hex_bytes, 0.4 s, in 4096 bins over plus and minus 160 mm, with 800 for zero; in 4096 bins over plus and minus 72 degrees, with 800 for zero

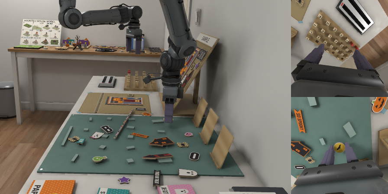R 100 369 990, 1 100 0, 12 0 99, 36. L -60 222 1648, 0 100 0, -53 0 85, 94. Base. Camera 1214, 1 29 96, 100 -4 0

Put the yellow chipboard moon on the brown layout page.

83A88A7C47FF801796AC5800800800800800800000800800800
